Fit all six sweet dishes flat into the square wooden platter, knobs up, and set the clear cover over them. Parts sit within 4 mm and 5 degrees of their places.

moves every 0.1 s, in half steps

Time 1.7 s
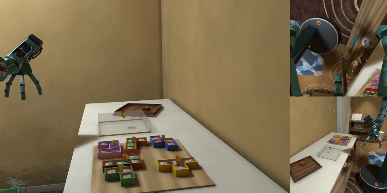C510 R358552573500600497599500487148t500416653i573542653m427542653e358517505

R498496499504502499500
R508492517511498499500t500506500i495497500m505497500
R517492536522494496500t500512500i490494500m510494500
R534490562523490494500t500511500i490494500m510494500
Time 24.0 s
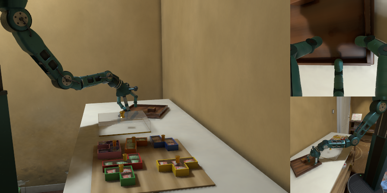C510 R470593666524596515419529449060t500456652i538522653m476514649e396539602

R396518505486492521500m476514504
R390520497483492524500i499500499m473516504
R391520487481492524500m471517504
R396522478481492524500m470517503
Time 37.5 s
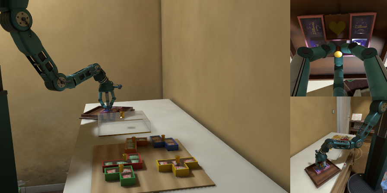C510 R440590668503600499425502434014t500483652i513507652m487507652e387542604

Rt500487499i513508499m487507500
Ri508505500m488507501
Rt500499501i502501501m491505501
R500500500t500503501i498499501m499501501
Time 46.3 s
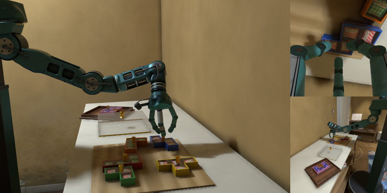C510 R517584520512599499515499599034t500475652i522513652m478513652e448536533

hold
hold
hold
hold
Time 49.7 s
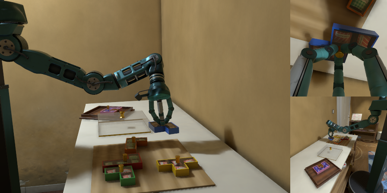C510 R516574531512599500502500600007t500490652i512507652m489506652e447536539

R460452607496448505500
R452474615496446505500
R444490615496444505500
R438496613496444505500
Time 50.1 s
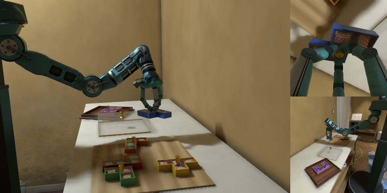C510 R507567554508600501465502594007t500490652i512507652m489506652e441542552

R433500610497446503500
R431500609499446504500
R429500608499446504500
R429500607499448504500
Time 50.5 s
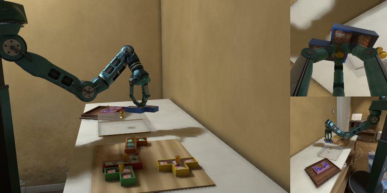C510 R493567577505600502431503573007t500490652i512507652m489506652e431548563

R424500603499448504500
R419498599501446504500
R416500596501446504500
R416500596501446504500
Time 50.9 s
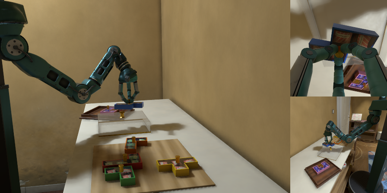C510 R477567599502600502409501541007t500490652i512507652m489506652e421552572

R416500596501444504500
R417500599503444505500
R421500600503444503500
R424498603503442503500
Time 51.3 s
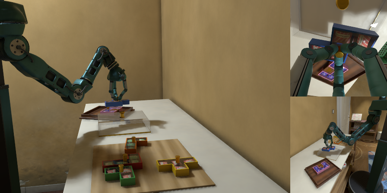C510 R460567620499600503400499502007t500490652i512507652m489506652e412553580

R426498605503442503500
R427498608505444504500
R429500608505444504500
R431500607505444504500
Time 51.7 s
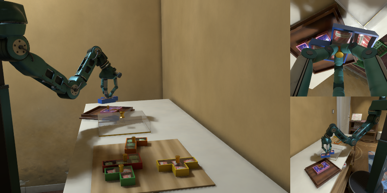C510 R445567642495600503408497461007t500490652i512507652m489506652e405549588

R431502607506442502500
R433506608508444502500
R436516598508450502500
R444528586508456502500
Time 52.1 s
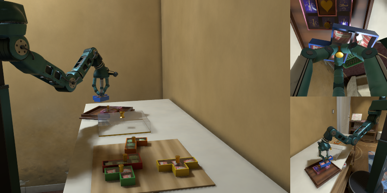C510 R431568665492600504430497428007t500490652i512507652m489506652e400542596

R462542558506470502500
R483552530506484502500
R495548511504494501500
R499534502
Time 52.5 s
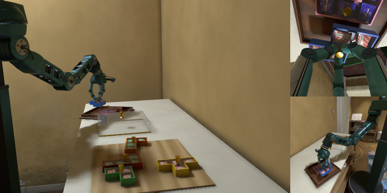C510 R425578673490599505442498418007t500490652i512507652m489506652e398541597

R501518498
hold
hold
hold
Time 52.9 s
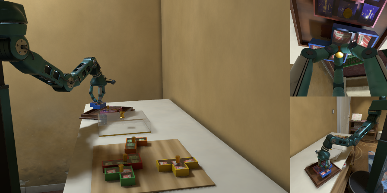C510 R425580673490599505442499418007t500490652i512507652m489506652e398542597

R500506500499500496500
R498512499500500494500
R496514499499500496500
R499510498
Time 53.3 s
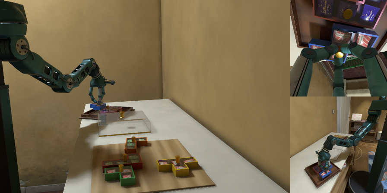C510 R425582673493600505442500418007t500490652i512507652m489506652e397544596

R501506498
hold
hold
hold
R500508500
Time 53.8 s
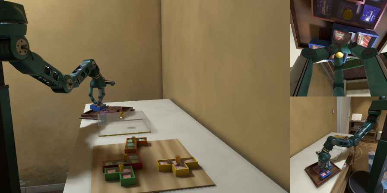C510 R425583673493600505442500419007t500490652i512507652m489506652e396544596

R500518500
R499524498
R498522499
R500520500
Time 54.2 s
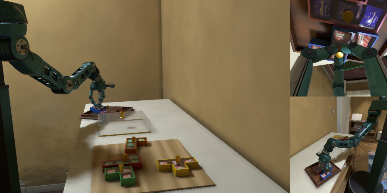C510 R425587673493600505442500419007t500490652i512507652m489506652e396545595

R500516500
R501508498
hold
hold
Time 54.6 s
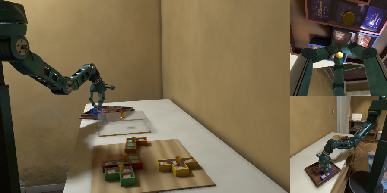C510 R425590673493600505442500419007t500490652i512507652m489506652e396546595

R500500500m515493492
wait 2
Rt500509495i488493493m511494494
Rt500503498i496498498m504498498
Rt500499500i501500500m499500500
Rt500499500i501501500
Rt500498500i501501500m499501500
Rt500498500i502501500m498501500
Rt500493500i505503500m495503500
Rt500488500i511506500m490506500
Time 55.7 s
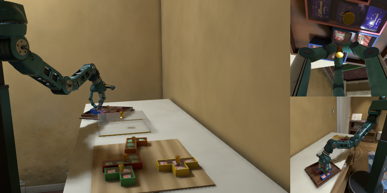C510 R425590673493600505442500419015t500485652i515508652m486508652e396546595

Ri511507500m493504500
Ri510506500m495503500
Ri508504500
Ri506503501
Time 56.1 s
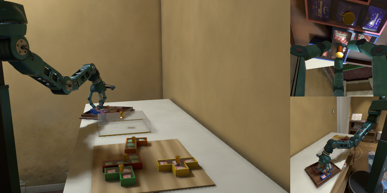C510 R425590673493600505442500419036t500475652i525514651m478512652e396546595

hold
Ri502501501
R501498498i501501502
R500482500i500500502
R501462496500502500500
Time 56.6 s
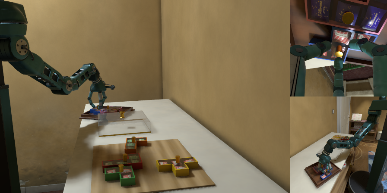C510 R425588673493600505442500419038t500475652i528516653m478513652e396545595

R508440479498508499500i496498500
R516434453498518499500i495497499
R523444419498530501500
R531462392496540501500
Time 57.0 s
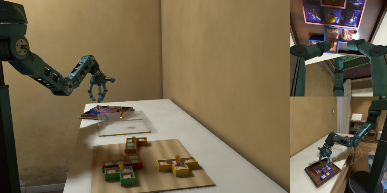C510 R428576664494600505433500426035t500475652i523513653m478513652e397548593

R537480380496546501500
R538492376495550503500
R542500377493552502500
R547502380493552502500
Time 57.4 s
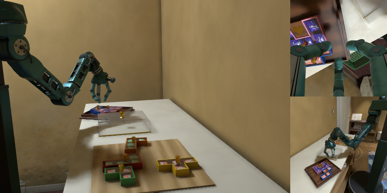C510 R435573639495600505411498454034t500475652i522513652m478513652e399558583

R557502383494552500500
R568500389494554500500
R580500398495554503500
R590500405495552503500
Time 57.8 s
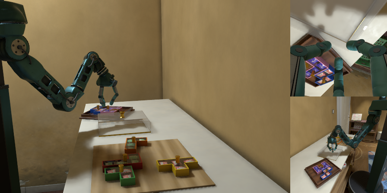C510 R448574616495600504401496490034t500475652i522513652m478513652e406562574

R593502408496548501500
R593500408496544499500
R588500405496542499500
R581498401496540499500
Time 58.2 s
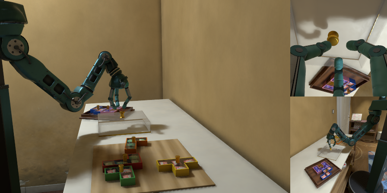C510 R467574596496600504403495523034t500475652i522513652m478513652e416560567

R574500397496538499500
R567500390496538499500
R560500386496536499500
R553500384498536499500
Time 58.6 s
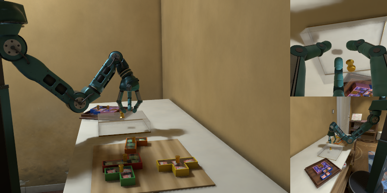C510 R481574573497600502412496548034t500475652i522513652m478513652e424559557

R543500379498536499500
R538500378498536499500
R530500375498534499500
R526500374496534499500
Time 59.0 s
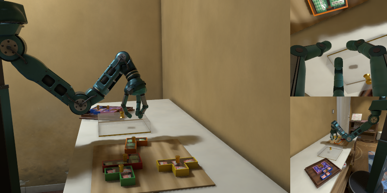C510 R489574548497600503428496569034t500475652i522513652m478513652e430558545

R518500374496536499500
R512498372498536499500
R506500373498536499500
R502500371498538499500
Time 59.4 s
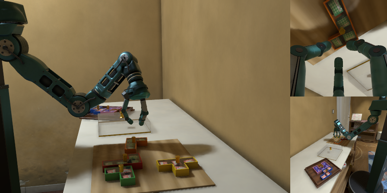C510 R492574521498600502448497585034t500475652i522513652m478513652e433558532

R496500372498540499500
R489500372498542499500
R485500373496542499500
R482500374496544499500
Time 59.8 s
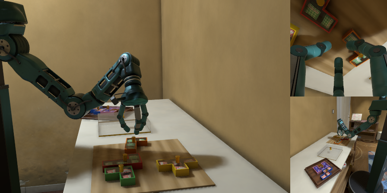C510 R489574495499600502475498597034t500475652i522513652m478513652e434556519

R481500374498548499500
R480502375498550499500
R480510382498550499500
R479520392498548499500
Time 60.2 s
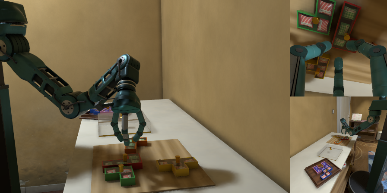C510 R485575469500600501510499599034t500475652i522513652m478513652e434551505

R481532415498540499500
R484540439496530499500
R489540468498518499500
R491534487498508499500
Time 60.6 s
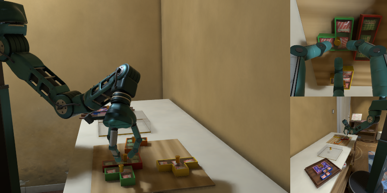C510 R481582455500600501533499594034t500475652i522513652m478513652e432550498

R494520498
hold
R502500501500500500500
hold
